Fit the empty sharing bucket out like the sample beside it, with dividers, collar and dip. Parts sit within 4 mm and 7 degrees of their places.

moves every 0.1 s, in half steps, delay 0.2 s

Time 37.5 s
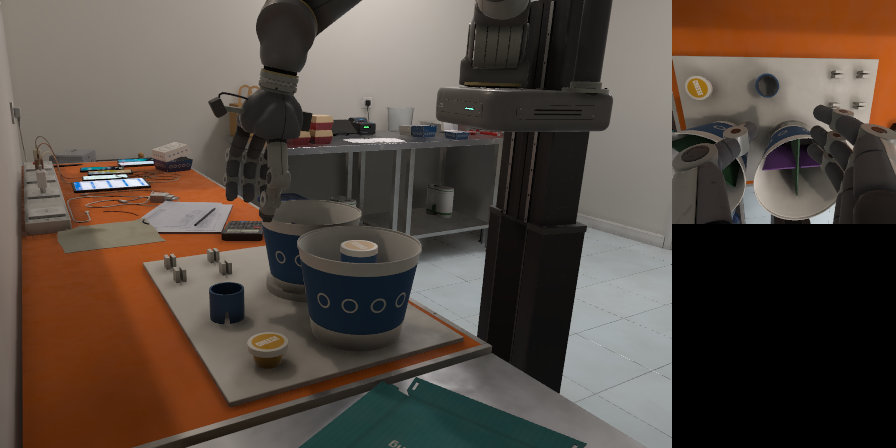C515 R464550461481598502457490590073t500451676i530547678m500547678r470547678e557433482

R474566468495502505500
R486568484e484550486
R495558495e491538489
R498540500
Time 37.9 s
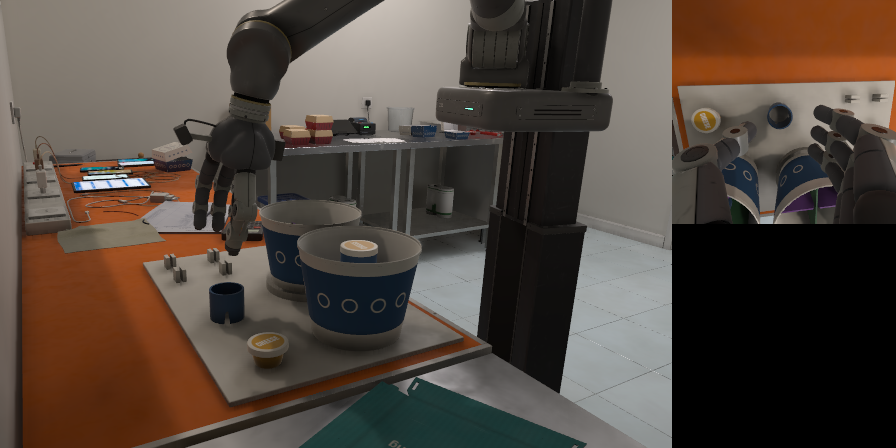C515 R456562451478598500459491591074t500450676i530547678m500547678r470547678e551447478

R500518500
R500504502
R500500502
hold
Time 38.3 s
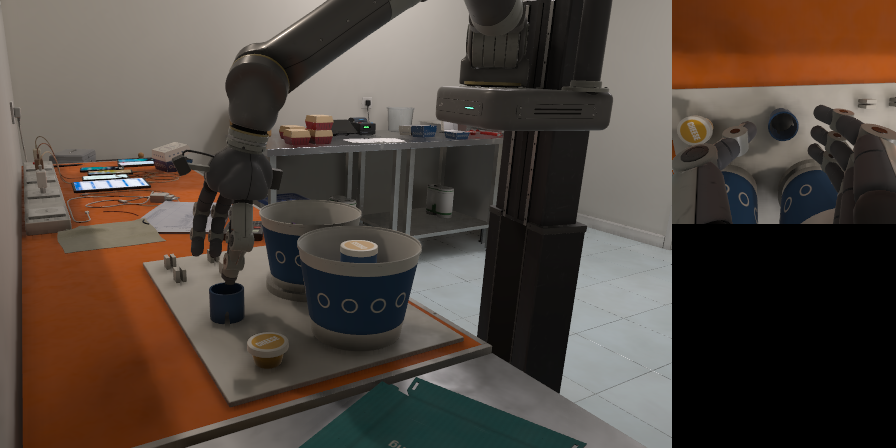C515 R455570450478598499459491591074t500450676i530547678m500547678r470547678e550450477

R500502500
R500512502
R500526502t500501500m500499500
R500538502t500504500i500498500m500498500r500498500
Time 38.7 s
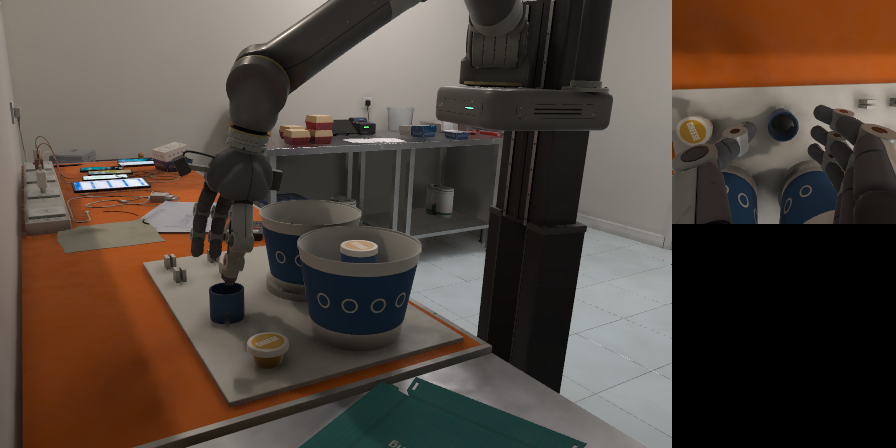C515 R455571451478597499459491591074t500450676i530547678m500547678r470547678e550451477

R500544502t500501500i500500501m500500499r500500501
R500540502i500499500m500499500r500499500
R500530500t500504500i500496500m500496500r500496500
R500522500t500512500i500488500m500488500r500488500
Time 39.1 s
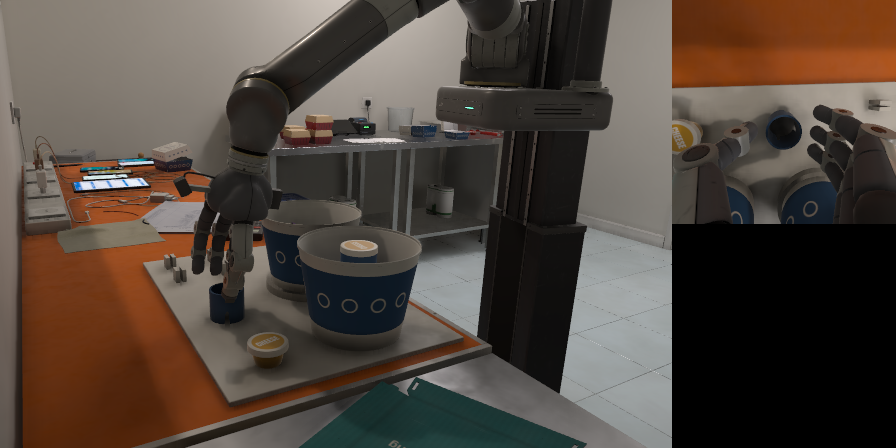C515 R455580451478598499459491591071t500452676i530547678m500547678r470547678e548456477

R500518500t500512500i500488500m500488500r500488500
R500510500t500512500i500488500m500488500r500488500
Rt500503500i500498500m500498500r500498500
Rt500505498i500499499m500498499r500499499
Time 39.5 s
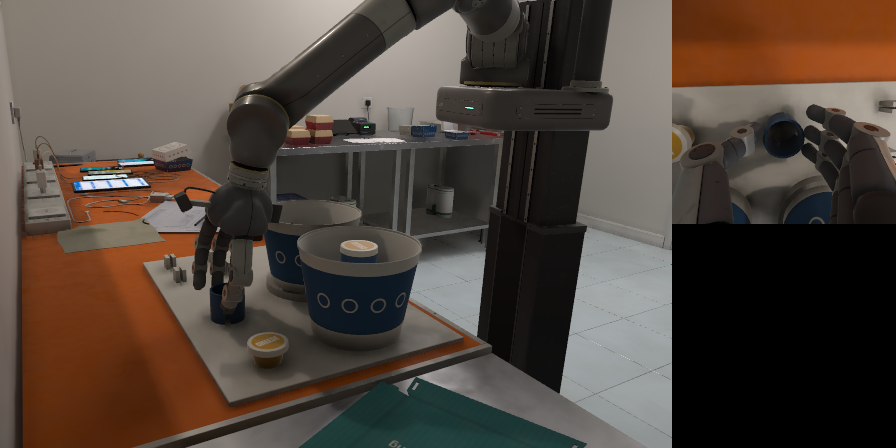C515 R455584451478597499459491591050t500462676i530534678m500536678r470535678e547459476

Rt500508498i500499499m500495499r500499499
hold
Rt500508498i500496499m500491498r500496499
R500498500i500497500
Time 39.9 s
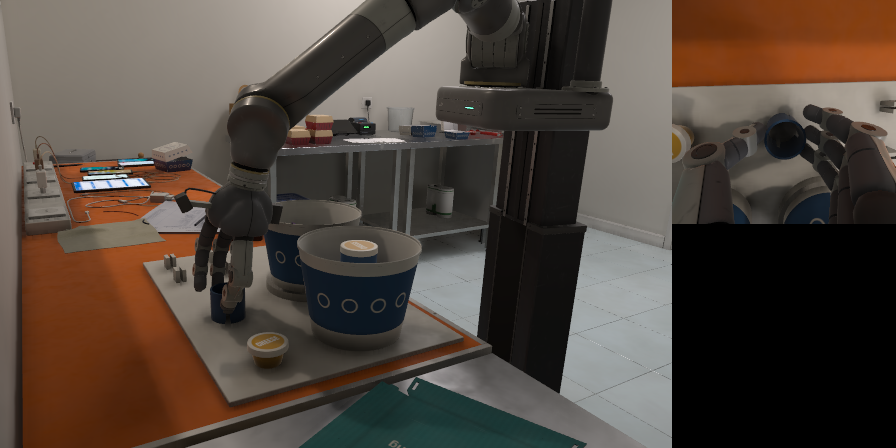C515 R455584451478597499459491591049t500465675i530532677m500537678r470533677e547459476

R500486500t500508498m500490498
R500472500i500499500r500497500
R500456500500496500500i500499500
R500442500500494500500
R500424502500492500500
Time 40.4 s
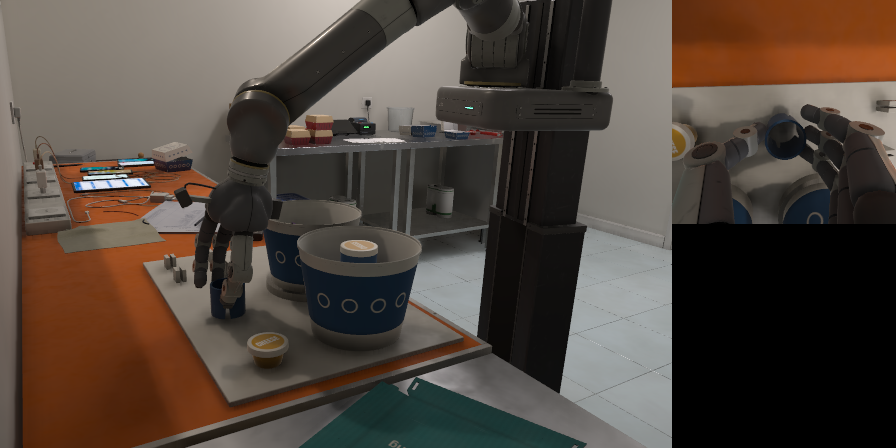C515 R455579451478597499459492591048t500465675i530530677m500537678r470532677e548455477

R502410502500490500500
R503402504500488500500
R507404509500488500500
R517418520502490498500
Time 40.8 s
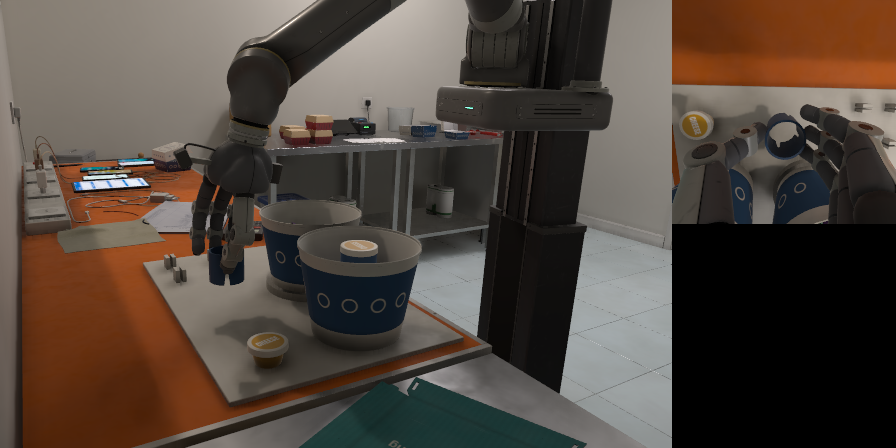C515 R455562451477597497453492588048t500465675i530529677m500537678r470532678e551441480

R530436532502492498500e532442520
R544456548500490500500e537438525
R554472562500490500500e536432533
R563488569502490498500
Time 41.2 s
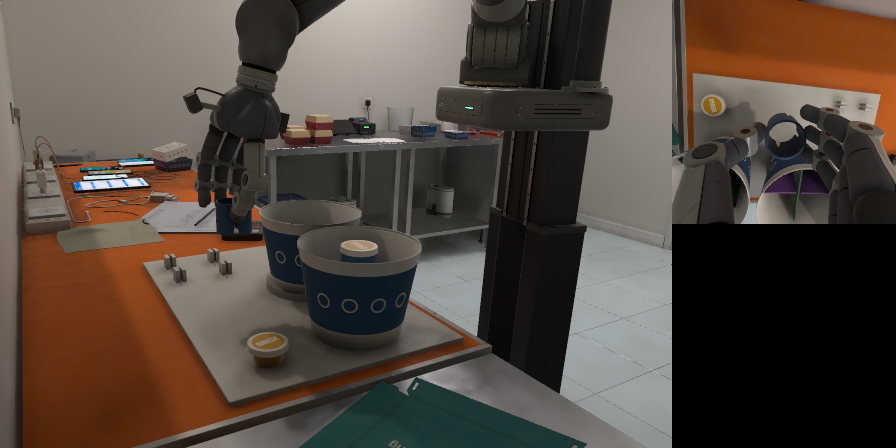C515 R460545456477597495446491584048t500465675i530529677m500537678r470532678e558426486

R567498573502488498500
R567504573500488498500
R565502571500490498500
R556502564502492498500
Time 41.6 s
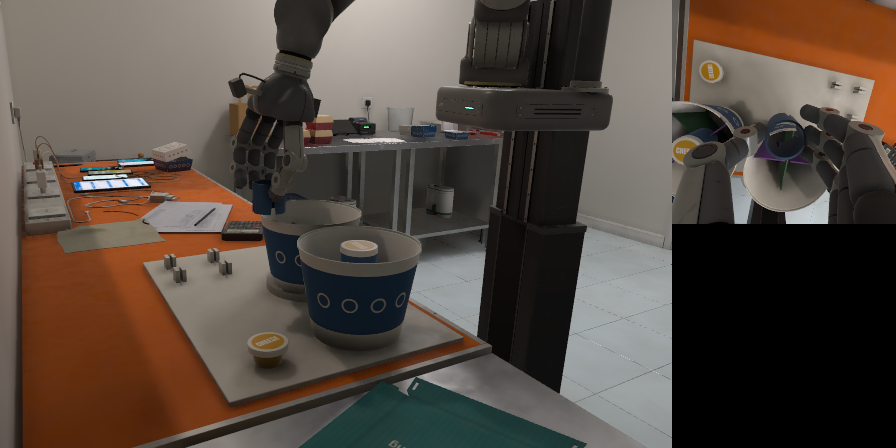C515 R474543472478597493438491578048t500465675i530529677m500537678r470532678e564411496

R547502553502492500500
R533502537
R523502525500496498500
R512502514
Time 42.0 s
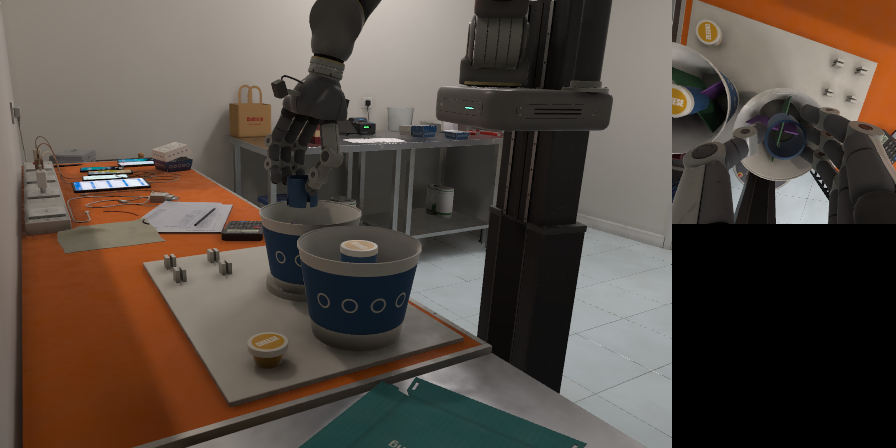C515 R486543485478597492433491574048t500465675i530529677m500537678r470532678e566403505

hold
hold
hold
R498516500502500500500
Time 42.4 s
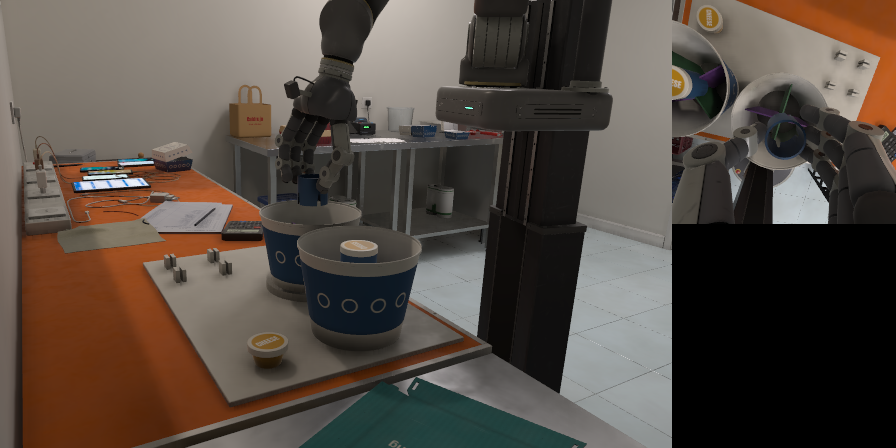C515 R488544487479597492432492573048t500465675i530529677m500537678r470532678e566401507

R496534497
R497546496502500500500
R496552497502500500500
R498548500502500500500
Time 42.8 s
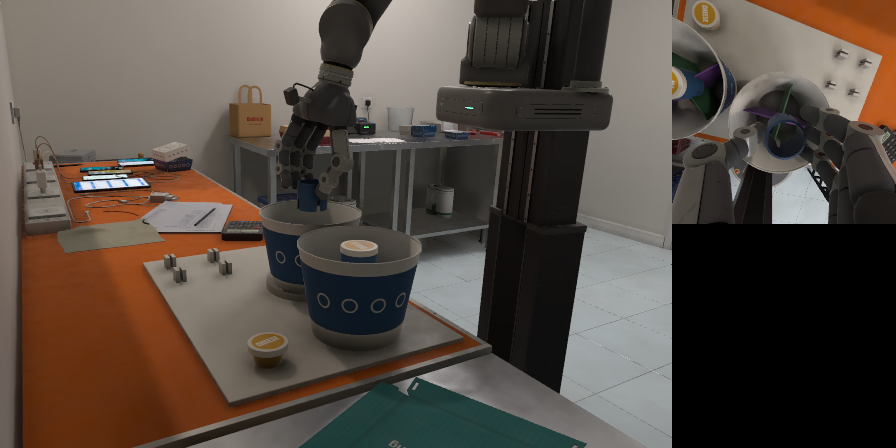C515 R488549487479598493432491573048t500465675i530529677m500537678r470532678e563405503

R500540500
R500530500500500502500
R500524500
R500522502
